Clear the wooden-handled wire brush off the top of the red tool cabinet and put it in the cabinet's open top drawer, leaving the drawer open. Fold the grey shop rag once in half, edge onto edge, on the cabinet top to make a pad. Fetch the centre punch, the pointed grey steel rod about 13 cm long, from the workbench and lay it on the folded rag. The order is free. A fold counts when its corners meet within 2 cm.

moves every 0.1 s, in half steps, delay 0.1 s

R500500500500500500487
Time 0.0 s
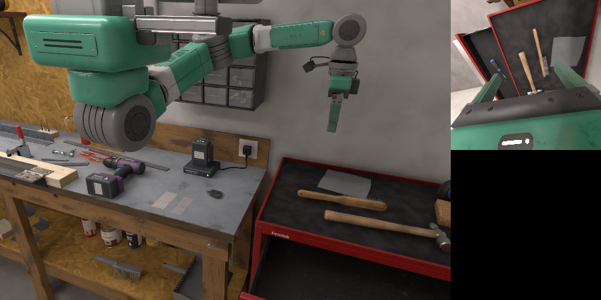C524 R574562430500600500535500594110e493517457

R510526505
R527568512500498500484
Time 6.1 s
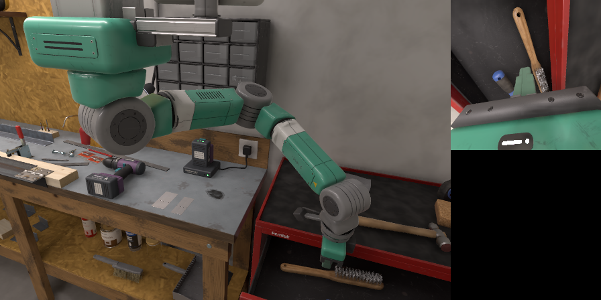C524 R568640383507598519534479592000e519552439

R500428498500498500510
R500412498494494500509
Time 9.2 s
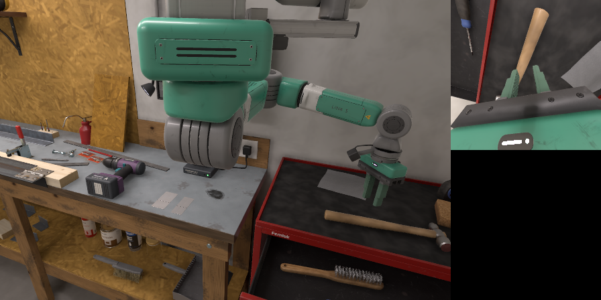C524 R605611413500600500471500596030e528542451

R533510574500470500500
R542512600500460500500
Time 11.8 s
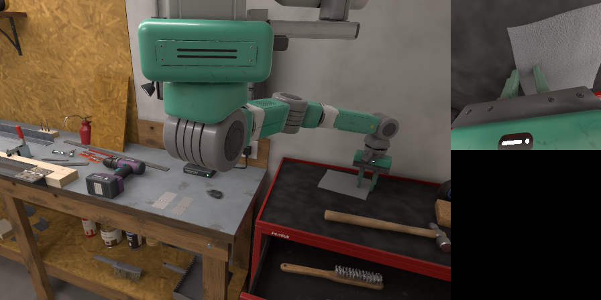C524 R627631463500600500413500549030e545557441

hold
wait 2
R494504502500500500490
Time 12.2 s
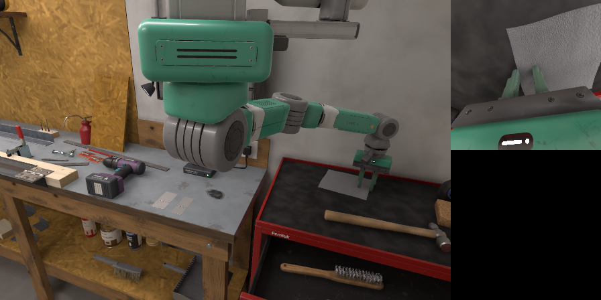C524 R627631463500600500413500549027e545557441

R490504505500500500490e492494506
R488504507500500500492
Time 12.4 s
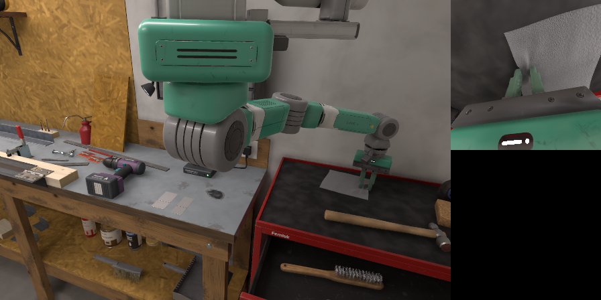C524 R627631463500600500413500549017e544557442

R488504505500500500492
R488504505500500500495
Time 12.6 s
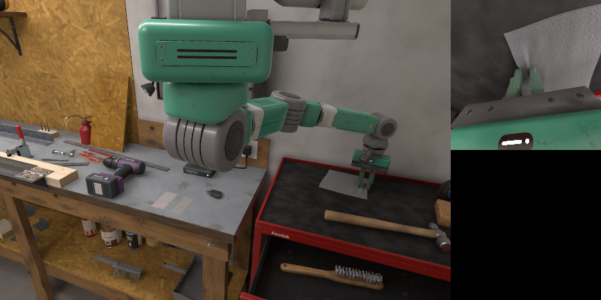C524 R626631463500600500413500549009e543556442

R486504507
hold
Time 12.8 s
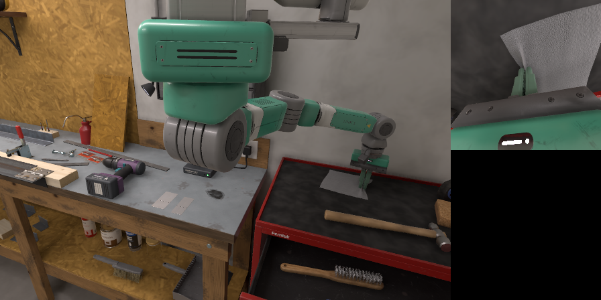C524 R625631464500600500413500549002e542556443

R492502502
R486492507
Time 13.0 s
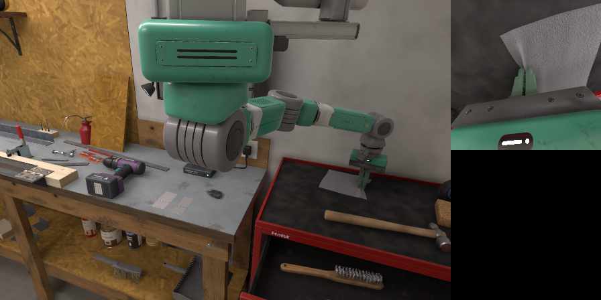C524 R624631464501600500413500549002e541556444

R475480514
R467472520
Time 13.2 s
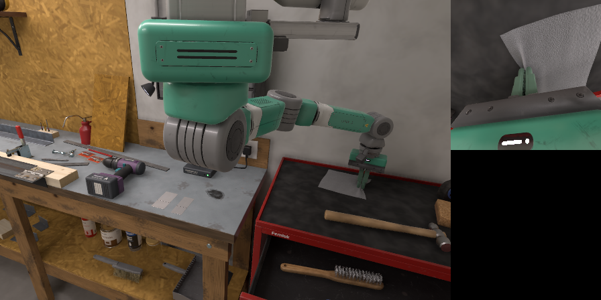C524 R623631465500600500413500549002e541556444

R463474520
R459480523
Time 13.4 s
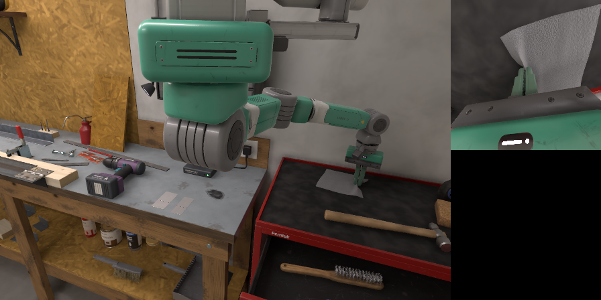C524 R620628467500600500413500549002e535554448

R459484523
R459484523
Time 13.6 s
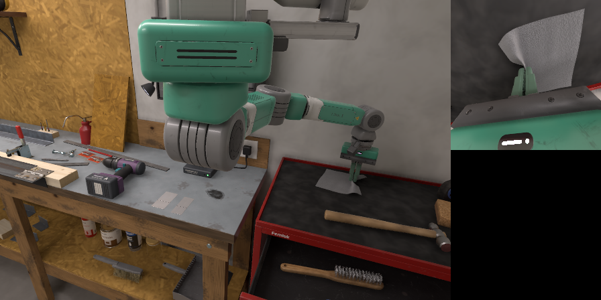C524 R616626469500600500413500549002e533553449

R459486521e461484516
R459492523
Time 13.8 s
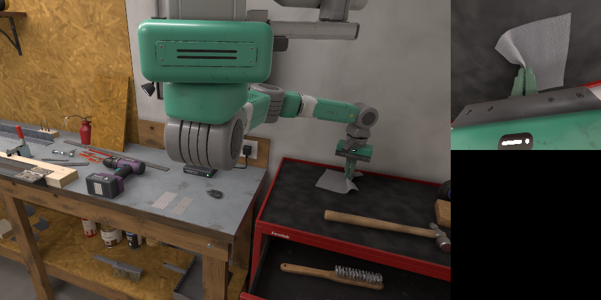C524 R613625471500600500413500549002e529553451

R461500522
R473506514
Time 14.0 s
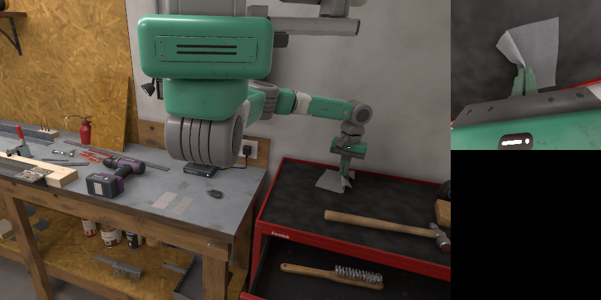C524 R609623473500600500413500549002e525551452

hold
hold
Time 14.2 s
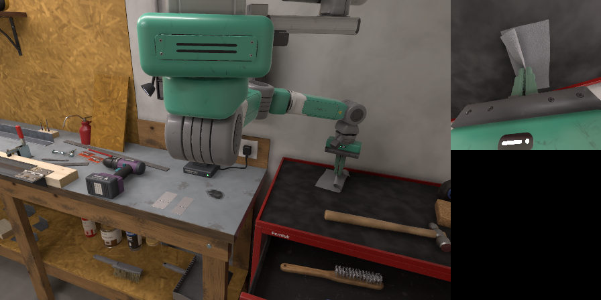C524 R605624475500600500413500549002e523551453

R500500500
hold
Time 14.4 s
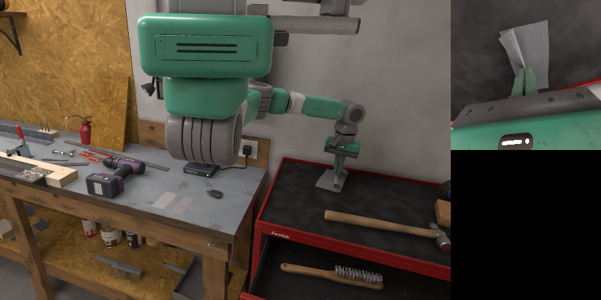C524 R605624475500600500413500549002e522551453

hold
hold
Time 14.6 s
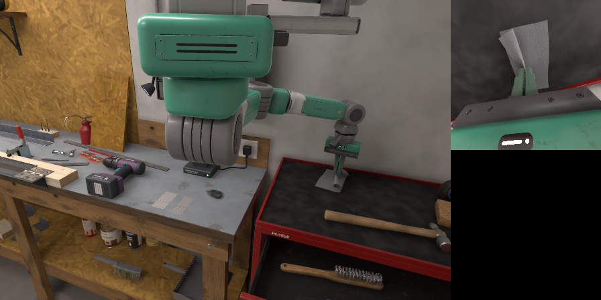C524 R605624475500600500413500549002e522551453

hold
hold
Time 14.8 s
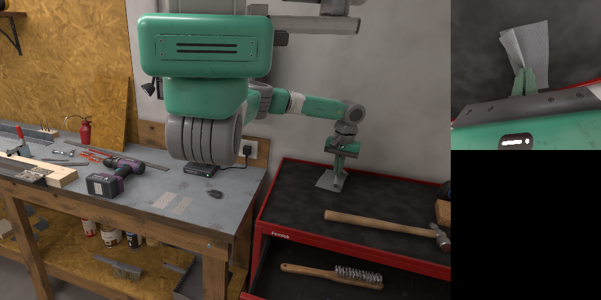C524 R605624475500600500413500549002e522551453

hold
hold
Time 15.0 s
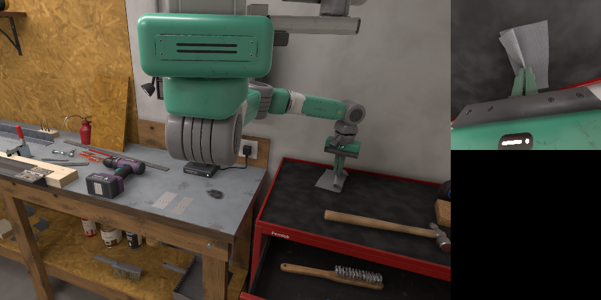C524 R605624475500600500413500549002e522551453

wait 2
R491508511500504500500
R481516519500508500500
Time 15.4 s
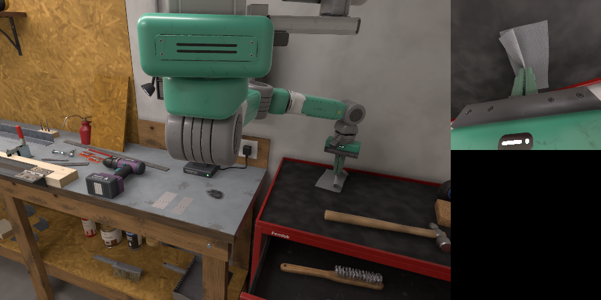C524 R605624475500600500413500549002e522551453

R479528521500508500500
R485532515500506500514
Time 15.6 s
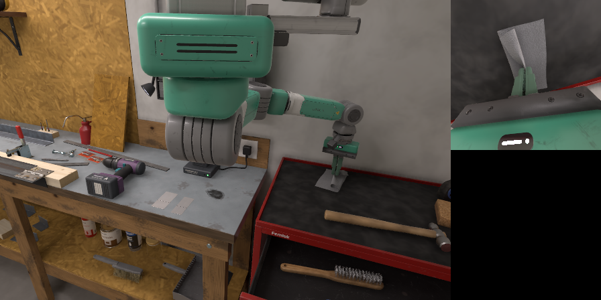C524 R604626477500600500414500551002e521552454

R491524509
hold
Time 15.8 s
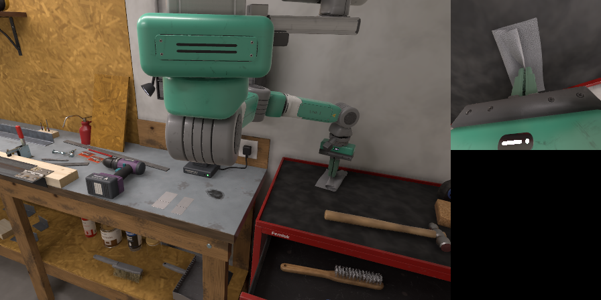C524 R602629478500600500415500553010e520554454

hold
hold
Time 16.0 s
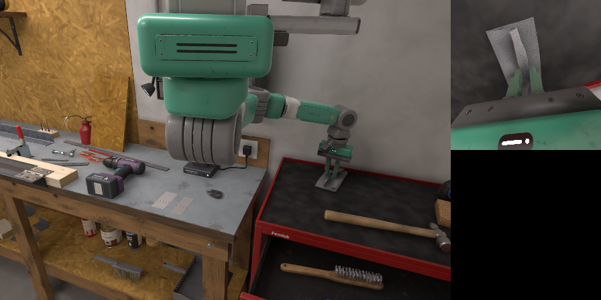C524 R601630479500600500416500554016e520555454

hold
R500498500500500500521
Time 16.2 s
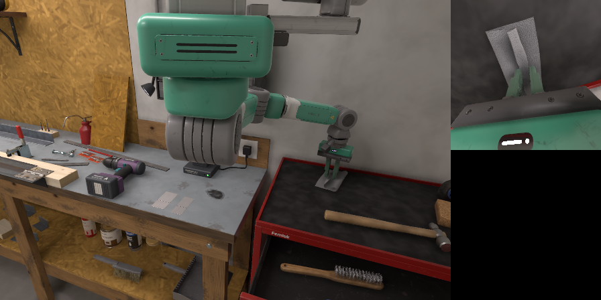C524 R601630479500600500416500554016e520555454

R492494504
R485486509500500500518
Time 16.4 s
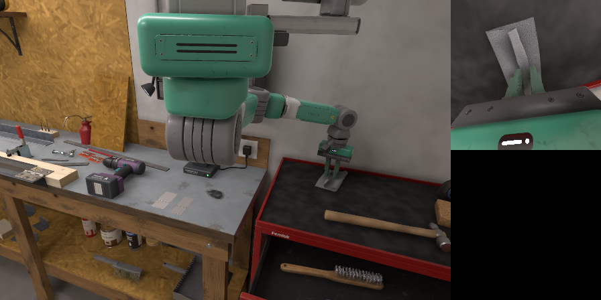C524 R601630479500600500416500554029e520555454

R481474511
R485462509500500500503
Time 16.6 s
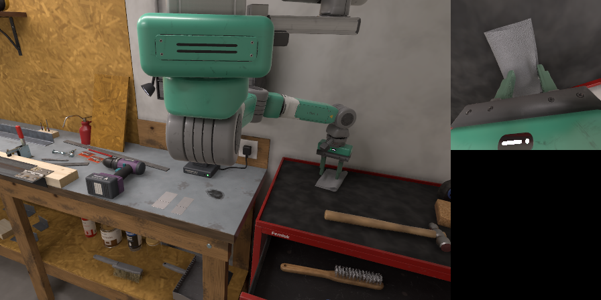C524 R600629480500600500416500554047e519554454

R489452509e484470505
R492452506e492470504
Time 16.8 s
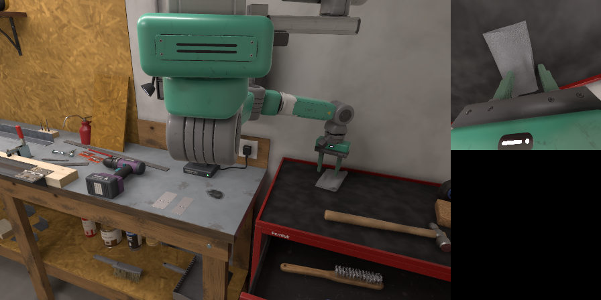C524 R598625481500600500416500554050e517552455

R496466504e494480502
Re496490500
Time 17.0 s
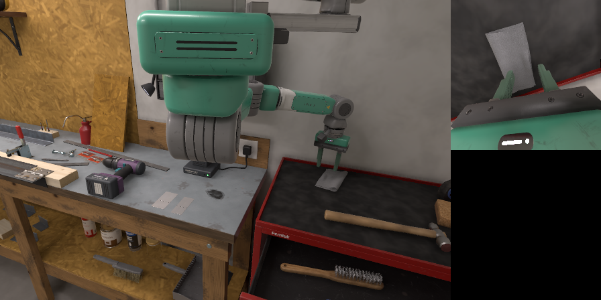C524 R598620481500600500416500554050e516549455

hold
hold
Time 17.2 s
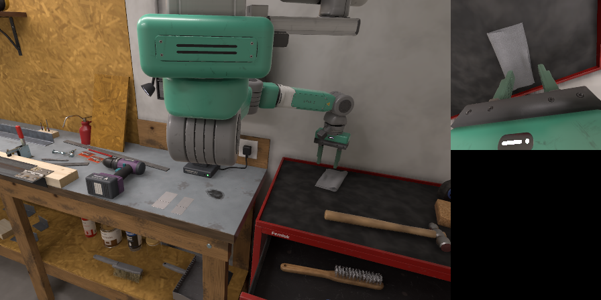C524 R597618481500600500416500554050e515548456

hold
hold
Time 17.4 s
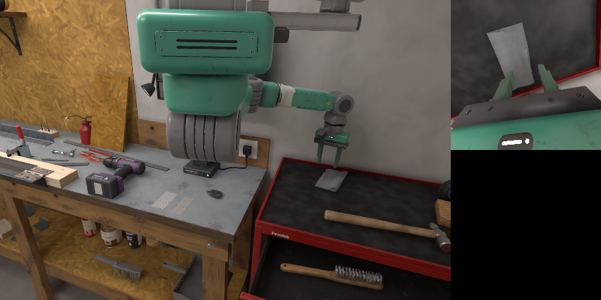C524 R597619481500600500416500554050e515548456

R478492469500484500496
R456484441500468500492
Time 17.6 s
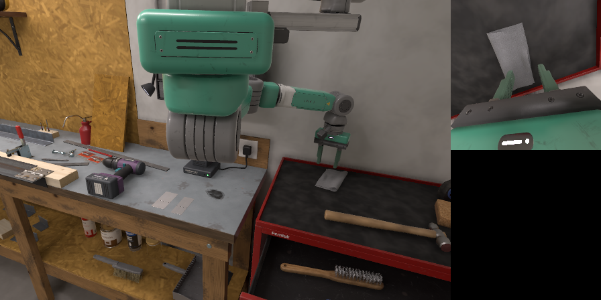C524 R597619481500600500416500554050e515548456

R439480422500458500500
R443480423500458500496e430478510
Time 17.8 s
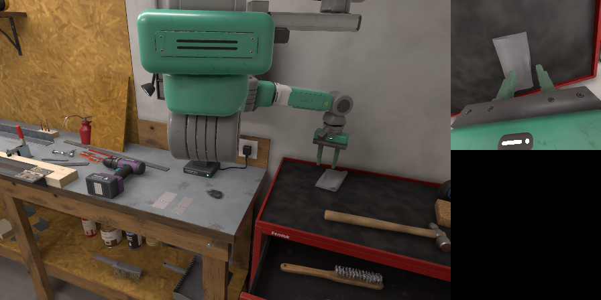C524 R593617476500600500411500545042e509547457

R443480421498458502500
R441482421498458502496
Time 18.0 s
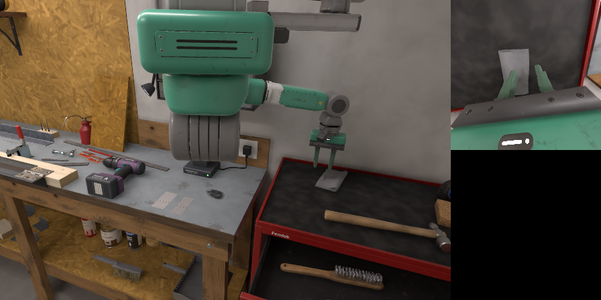C524 R588615469501600501405500532038e502545458

R441480421498458500500e440480500
R441480419498458500496e444478499
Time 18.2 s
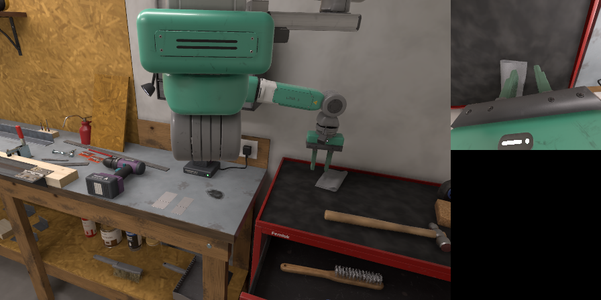C524 R582613461500600501402500518034e496543458

R441480419498458500500e446482497
R447480425498460500500e452484497
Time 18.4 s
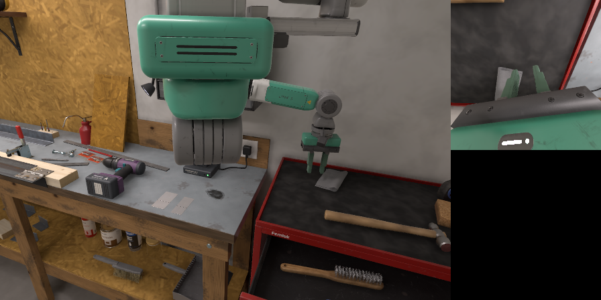C524 R576612453500600501400500504030e491541458

R463492450498474502500e470494498
R485496477498488502500e492496498
